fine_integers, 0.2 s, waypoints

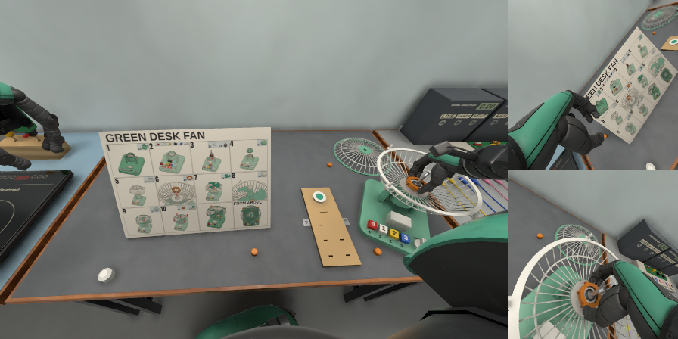R 290 -582 142, 1 -1 -100, 82 -58 1, 43, tips 13 21 124, 24 77 126, 6 81 125, -10 42 57, -22 42 51. L 416 220 341, 0 0 -100, -82 57 0, 26, tips 15 -27 124, 24 -67 125, 6 -67 125, -10 -40 66, -21 -39 59. Base. Camera 119 -26 531, 65 -23 -72, -30 -95 3
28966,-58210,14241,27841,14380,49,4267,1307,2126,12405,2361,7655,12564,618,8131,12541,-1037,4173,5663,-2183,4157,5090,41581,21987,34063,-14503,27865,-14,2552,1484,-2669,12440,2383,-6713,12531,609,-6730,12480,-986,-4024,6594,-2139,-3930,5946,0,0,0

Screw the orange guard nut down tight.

29192,-58241,14250,30740,6370,71,2835,1517,3820,12022,2260,6915,12452,622,7109,12345,-965,4112,5699,-2143,4160,5064,41707,21984,34076,-14510,27872,-17,2542,1496,-2649,12443,2376,-6712,12479,606,-6688,12446,-1001,-4001,6565,-2103,-3951,5878,-11,-3,2
